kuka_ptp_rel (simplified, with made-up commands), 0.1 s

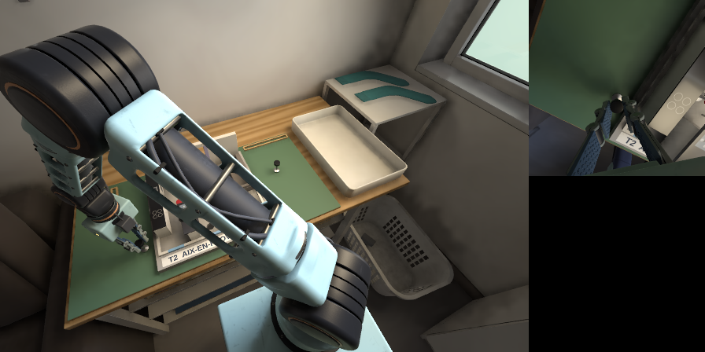R joints -44 43 3 101 -2 36 -1, 382 363 70, -1 1 -100, 74 -67 -1, 23. Torso joints 379. Base. Camera -9 108 729, 58 -22 -78, -36 -93 0

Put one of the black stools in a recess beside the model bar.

PTP_REL {A1 0.02, A2 -0.49, A3 0.03, A4 0.07, A5 0.01, A6 0.41, A7 0.00}
GRIP(0.3)
